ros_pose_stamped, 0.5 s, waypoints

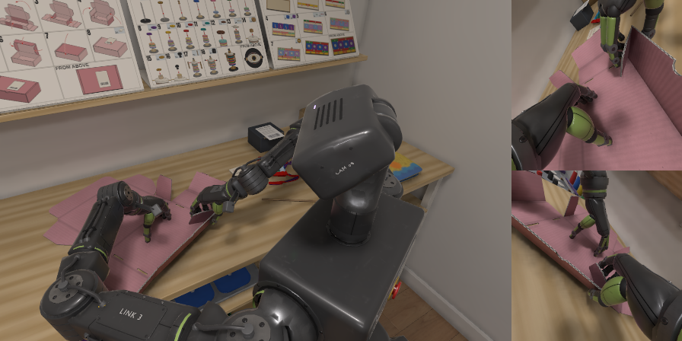R 450 -98 797, 15 5 -99, 95 27 16, 35, tips 15 34 125, 21 93 125, 4 74 126, -12 59 122, -28 53 109. L 568 0 767, 1 0 -100, -29 96 0, 84, tips 15 1 126, 21 -99 126, 5 -97 125, -12 -100 122, -28 -100 105. Base. Camera -79 387 1466, 49 -66 -57, -80 -61 2
right_pose: {position: {x: 0.4500, y: -0.0981, z: 0.7973}, orientation: {x: 0.601, y: 0.795, z: 0.066, w: 0.045}}
right_gripper: {position: 0.0353}
right_thumb: {thumb_x: 0.0148, thumb_y: 0.0335, thumb_z: 0.1246}
right_index: {index_x: 0.0212, index_y: 0.0934, index_z: 0.1254}
right_middle: {middle_x: 0.0036, middle_y: 0.0742, middle_z: 0.1256}
right_ring: {ring_x: -0.0124, ring_y: 0.0592, ring_z: 0.1218}
right_little: {little_x: -0.0277, little_y: 0.0531, little_z: 0.1095}
left_pose: {position: {x: 0.5682, y: 0.0001, z: 0.7666}, orientation: {x: -0.145, y: 0.989, z: -0.001, w: 0.004}}
left_gripper: {position: 0.0841}
left_thumb: {thumb_x: 0.0146, thumb_y: 0.0009, thumb_z: 0.1255}
left_index: {index_x: 0.0208, index_y: -0.0992, index_z: 0.1259}
left_middle: {middle_x: 0.0046, middle_y: -0.0971, middle_z: 0.1246}
left_ring: {ring_x: -0.0123, ring_y: -0.0999, ring_z: 0.1216}
left_little: {little_x: -0.0276, little_y: -0.0998, little_z: 0.1047}
base: {forward: 0.0000, left: 0.0000, turn_left: 0.000}

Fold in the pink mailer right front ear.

right_pose: {position: {x: 0.4510, y: -0.0939, z: 0.7968}, orientation: {x: 0.601, y: 0.795, z: 0.064, w: 0.041}}
right_gripper: {position: 0.0089}
right_thumb: {thumb_x: 0.0175, thumb_y: 0.0560, thumb_z: 0.1161}
right_index: {index_x: 0.0202, index_y: 0.0814, index_z: 0.1264}
right_middle: {middle_x: 0.0046, middle_y: 0.0672, middle_z: 0.1236}
right_ring: {ring_x: -0.0124, ring_y: 0.0774, ring_z: 0.1211}
right_little: {little_x: -0.0277, little_y: 0.0801, little_z: 0.1095}
left_pose: {position: {x: 0.5667, y: 0.0044, z: 0.7529}, orientation: {x: -0.145, y: 0.989, z: -0.004, w: 0.002}}
left_gripper: {position: 0.0885}
left_thumb: {thumb_x: 0.0148, thumb_y: 0.0036, thumb_z: 0.1248}
left_index: {index_x: 0.0208, index_y: -0.0993, index_z: 0.1259}
left_middle: {middle_x: 0.0043, middle_y: -0.0992, middle_z: 0.1249}
left_ring: {ring_x: -0.0124, ring_y: -0.0994, ring_z: 0.1216}
left_little: {little_x: -0.0276, little_y: -0.0998, little_z: 0.1051}
